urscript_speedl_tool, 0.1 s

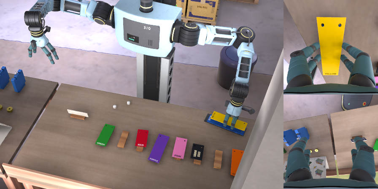R -486 1087 1326, 0 100 0, 92 0 -39, 112, tips 19 -66 131, 19 66 131, -19 66 131, -19 -66 131. L 450 1308 1094, 0 100 1, -47 1 -88, 51, tips 19 34 131, 19 -33 131, -19 -33 131, -19 34 131. Base. Camera 1352, 0 72 70, 100 0 0

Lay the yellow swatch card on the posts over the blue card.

speedl(in_tool([0.000, 0.000, 0.000, 0.00, 0.00, 0.00]), a=5) # right
rq_move(0) # right
set_thumb([0.000, 0.000, 0.000]) # right
set_index([0.000, 0.000, 0.000]) # right
set_middle([0.000, 0.000, 0.000]) # right
set_ring([0.000, 0.000, 0.000]) # right
speedl(in_tool([0.000, 0.000, 0.000, 0.00, 0.00, 0.00]), a=5) # left
rq_move(173) # left
set_thumb([0.000, 0.000, 0.000]) # left
set_index([0.000, 0.000, 0.000]) # left
set_middle([0.000, 0.000, 0.000]) # left
set_ring([0.000, 0.000, 0.000]) # left
set_base([0.000, 0.000, 0.00])
